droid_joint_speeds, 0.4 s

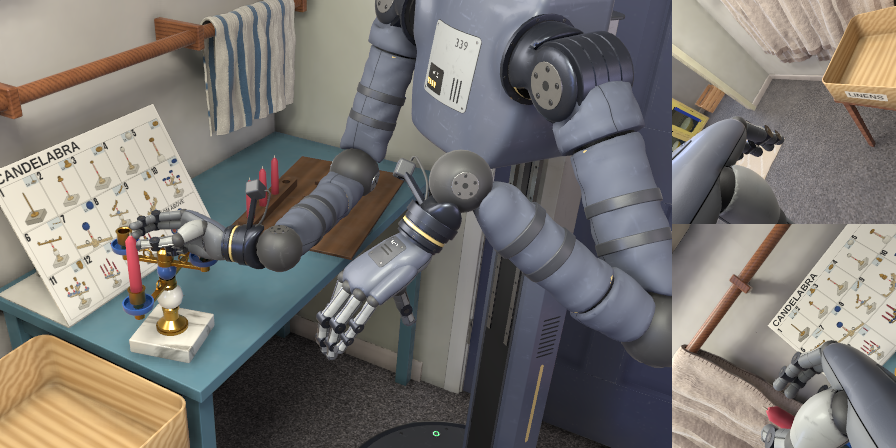R joints 16 0 -44 82 104 81 -4, 598 -105 280, 100 0 -3, 0 -100 -4, 35, tips 15 21 125, 23 71 125, 6 72 126, -10 41 62, -22 40 56. L joints -5 41 3 144 32 -95 30, 387 278 312, 0 0 -100, -100 0 0, 96, tips 15 12 123, 21 -105 124, 4 -107 125, -13 -107 122, -28 -104 102. Torso joints 847. Base. Camera 735 935 882, -36 -79 -49, -91 40 3

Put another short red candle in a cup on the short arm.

[-0.30, 0.24, 0.03, 0.56, -0.01, 0.08, -0.18, 0.65, -0.001, 0.002, 0.000, 0.000, 0.000, 0.000, 0.000, 0.000, 0.000, 0.000, 0.000, 0.006, -0.001, 0.000, 0.004, 0.00, 0.00, -0.01, 0.00, -0.01, 0.00, 0.00, 0.00, 0.000, 0.000, 0.000, 0.000, 0.000, 0.000, 0.000, 0.000, 0.000, 0.000, 0.000, 0.000, 0.000, 0.000, 0.000, 0.002, 0.000, 0.000, 0.000]
